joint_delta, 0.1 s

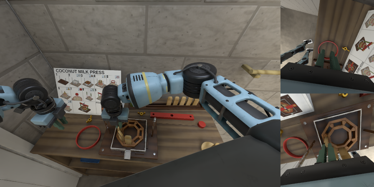R joints 101 11 -101 92 84 -78 103, 433 8 119, -1 0 -100, -35 -94 0, 7. L joints 119 45 -116 103 -86 73 -56, 478 252 171, -1 2 -100, 94 -35 -1, 18. Torso joints 475. Base. Head -16 45. Camera 144 -22 618, 68 -19 -71, -27 -96 0

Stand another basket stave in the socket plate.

R499500499500499501500515
